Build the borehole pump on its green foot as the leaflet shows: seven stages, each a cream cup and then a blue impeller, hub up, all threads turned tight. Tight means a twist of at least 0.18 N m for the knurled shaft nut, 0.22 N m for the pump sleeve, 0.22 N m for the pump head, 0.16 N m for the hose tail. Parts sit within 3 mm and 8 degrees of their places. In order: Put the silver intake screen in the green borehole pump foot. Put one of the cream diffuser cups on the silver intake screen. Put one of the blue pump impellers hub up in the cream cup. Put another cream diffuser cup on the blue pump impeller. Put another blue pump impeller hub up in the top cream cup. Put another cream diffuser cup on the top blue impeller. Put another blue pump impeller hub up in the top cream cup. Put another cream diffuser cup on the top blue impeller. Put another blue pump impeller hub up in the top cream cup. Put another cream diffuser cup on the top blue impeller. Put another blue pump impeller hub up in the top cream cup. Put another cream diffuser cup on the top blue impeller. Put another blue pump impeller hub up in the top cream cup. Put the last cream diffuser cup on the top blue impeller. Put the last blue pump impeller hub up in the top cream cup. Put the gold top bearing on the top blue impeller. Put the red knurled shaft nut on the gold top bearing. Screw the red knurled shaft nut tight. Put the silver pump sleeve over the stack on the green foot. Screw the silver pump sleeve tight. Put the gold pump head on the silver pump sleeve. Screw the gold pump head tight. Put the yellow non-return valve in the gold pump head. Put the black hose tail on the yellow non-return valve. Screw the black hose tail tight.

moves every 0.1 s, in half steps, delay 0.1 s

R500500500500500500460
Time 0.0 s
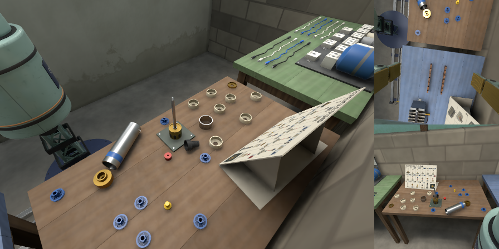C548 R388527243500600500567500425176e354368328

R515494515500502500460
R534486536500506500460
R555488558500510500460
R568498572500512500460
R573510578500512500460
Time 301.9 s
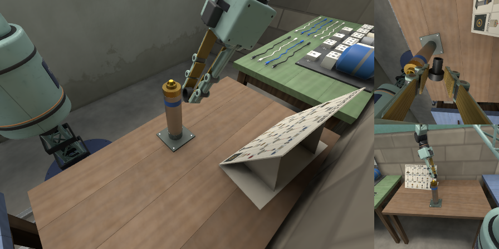C548 R499576347462593502535516408042e452414366

R492482502530484483500
R494482506530486481500
R491482505530486481500
R491482505531486482500
R490484506533486481500
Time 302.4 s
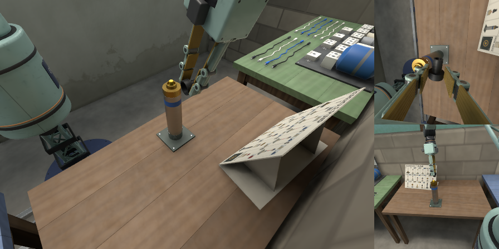C548 R497570349477594523554533422042e441404356

R490484506533484481500
R490484506531484482500
R490486506531486482500
R488486507531486482500
R486486508531486482500
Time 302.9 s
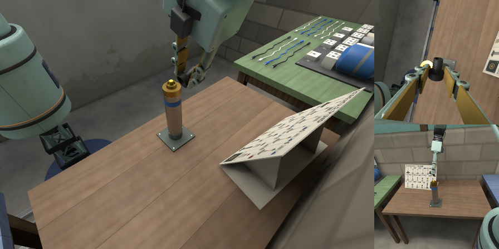C548 R494566351486589543569540440042e435402347

R486488508531484482500
R486490508531484482500
R486490508531484482500
R484490509533484481500
R483496510533486481500
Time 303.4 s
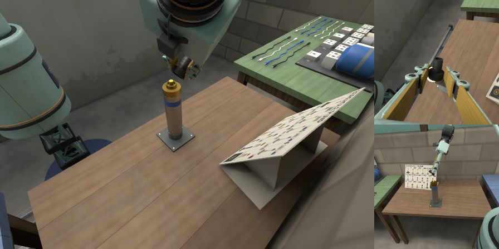C548 R491563353492576564584540463042e433405336

R484502509531486482500
R484506509531484482500
R486512508531484482500
R488516507531484482500
R490516506531484482500
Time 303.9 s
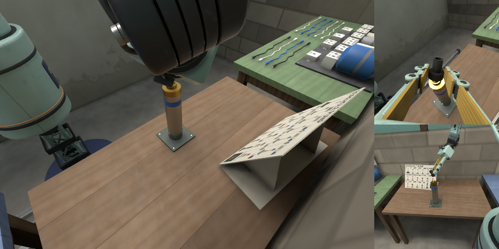C548 R486564356493556583595530488042e437419322

R491518505531484482500
R493520504531484482500
R494520506530484483500
R495522503530486483500
R495520503528486484500
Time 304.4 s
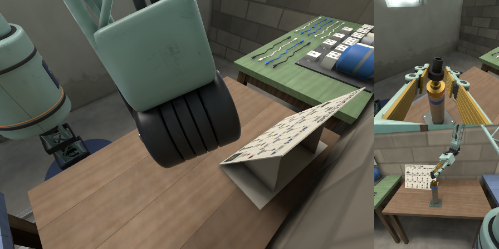C548 R484569357486534593599514510042e446439313

R495518503526488485500
R496516505523490487500
R497512502519490489500
R498508501512494493500
hold
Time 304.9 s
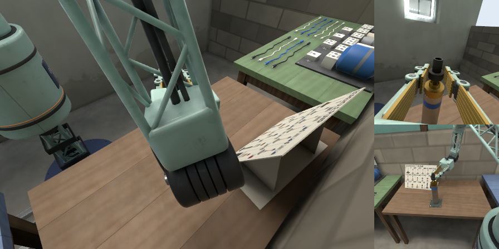C548 R483573357480518596598500521042e452455309

R500500500
hold
R500500500
R499504503
R499508503498500501500
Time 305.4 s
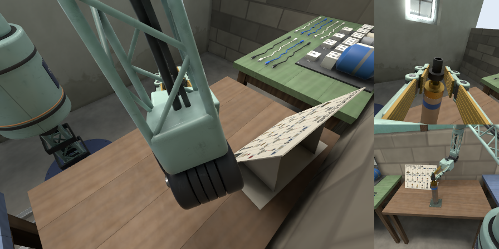C548 R483573357480517596598500520042e452455309

R500516500
R500522500
R500524500
R500522500
R500514500
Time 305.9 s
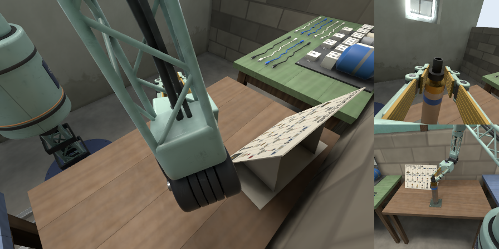C548 R483578358480518596598500521042e453459308

hold
hold
R498504501497500499517
hold
hold
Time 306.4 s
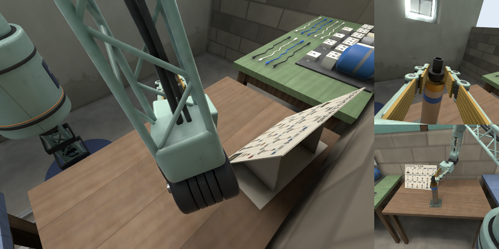C548 R483579358480518596598500520054e454460308

R500500500500500500500
hold
hold
R501496502492500498500
R501494502477500497500
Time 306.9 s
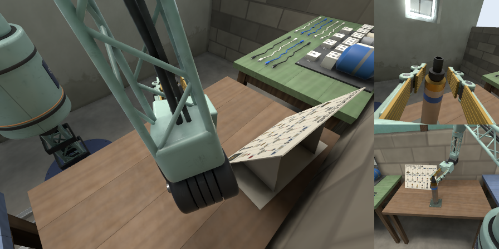C548 R483579358480518596598500520059e454460308

R499492503467500493500
R499492503461500492500
R499494503461498492500
R499492503461498492500
R501494502459498493500
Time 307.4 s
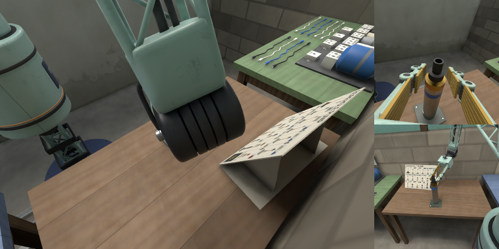C548 R483577359483549585598500520059e447434319

R499492503459498493500
R500494504459498493500
R498496505461500492500
R498496505461500492500
R499496503459498493500
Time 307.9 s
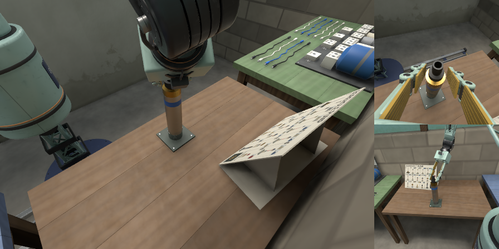C548 R483576360487574566598500519059e440415332

R500496504459498493500
R499498507459498493500
R498500505459498493500
R498500505460500495500
R498500505460500495500
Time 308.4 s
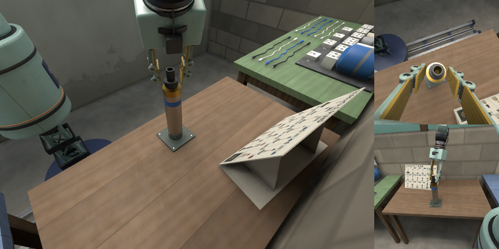C548 R482576361493594534598500520059e431395355

R498502505459498493500
R498504505462498494500
R498502505462500494500
R501502506469488494500
R501500506484456495500
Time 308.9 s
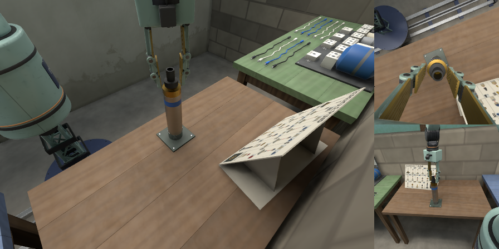C548 R482576362500600503597499524059e428388372

R502502499493430499500
R499502498498422501500
R499500503500422500500
R500502500500422500500
R500502500500428500500
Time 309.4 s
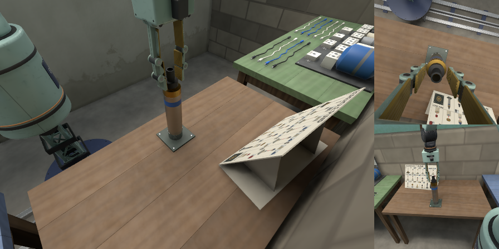C548 R482577363500600500557500582059e428388374

R500500500500456500500
hold
hold
R500500500500502500474
hold
hold
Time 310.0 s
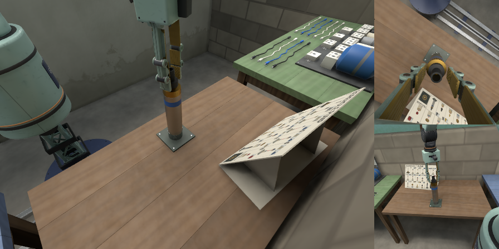C548 R482577363500600500541500591059e428388374

hold
hold
hold
hold
hold
hold
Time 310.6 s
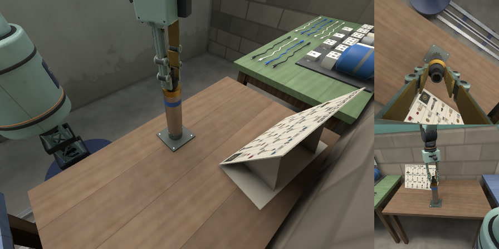C548 R482577362500600500541500591042e428388374

hold
R500502500500534500500
R500502500500568500500
R500502500500580500500
R500502500500582500500
R500502500500580500500
